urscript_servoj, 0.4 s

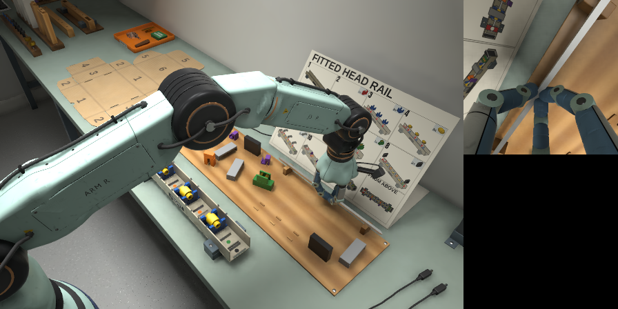R joints 25 57 53 5 59 166, 593 -289 33, 4 -2 -100, -97 22 -4, 1, tips 0 -12 146, 3 4 145, -7 4 144. Torso joints 252. Base. Camera -44 -484 752, 57 46 -67, 61 -79 -2
servoj([0.4384, 0.9880, 0.9329, 0.0801, 1.0371, 2.8937])
rq_move(253)
set_thumb([0.000, -0.012, 0.146])
set_index([0.003, 0.004, 0.145])
set_middle([-0.007, 0.004, 0.144])
set_torso([0.252])
set_base([0.000, 0.000, 0.0000])

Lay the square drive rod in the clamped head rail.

servoj([0.4414, 0.9433, 0.9306, 0.0786, 1.0838, 2.8948])
rq_move(228)
set_thumb([0.000, 0.009, 0.134])
set_index([-0.019, -0.011, 0.126])
set_middle([0.014, -0.008, 0.128])
